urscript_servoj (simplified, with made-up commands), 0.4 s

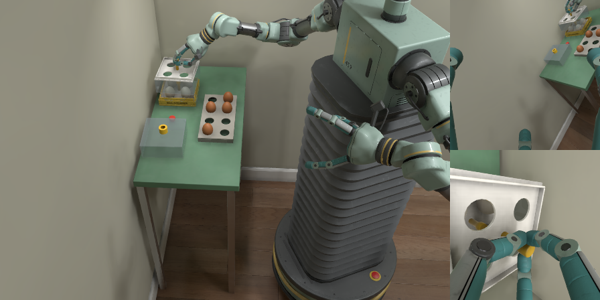R joints 1 48 17 99 59 -72 64, 511 -590 185, 72 -21 -66, 39 -66 64, 9, tips 0 -5 146, 5 5 147, -23 12 146. L joints -6 65 36 136 -79 63 -138, 366 248 483, 51 -83 -21, -86 -48 -17, 142, tips 0 82 147, 71 -41 147, -71 -41 147. Torso joints 482. Base. Camera 836 913 1217, -23 -67 -71, -94 34 -1
right: servoj([0.0147, 0.8417, 0.2927, 1.7232, 1.0256, -1.2616, 1.1198])
right: rq_move(239)
right: set_thumb([0.000, -0.005, 0.146])
right: set_index([0.005, 0.005, 0.147])
right: set_middle([-0.023, 0.012, 0.146])
left: servoj([-0.1062, 1.1264, 0.6211, 2.3772, -1.3865, 1.0960, -2.4059])
left: rq_move(0)
left: set_thumb([0.000, 0.082, 0.147])
left: set_index([0.071, -0.041, 0.147])
left: set_middle([-0.071, -0.041, 0.147])
set_torso([0.482])
set_base([0.000, 0.000, 0.0000])

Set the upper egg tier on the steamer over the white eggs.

right: servoj([0.0067, 0.8168, 0.2957, 1.6502, 1.0084, -1.1797, 1.0182])
right: rq_move(245)
right: set_thumb([0.000, 0.009, 0.138])
right: set_index([-0.014, -0.007, 0.133])
right: set_middle([-0.007, 0.005, 0.139])
left: servoj([-0.1050, 1.1281, 0.6230, 2.3775, -1.3855, 1.0965, -2.4034])
set_torso([0.481])
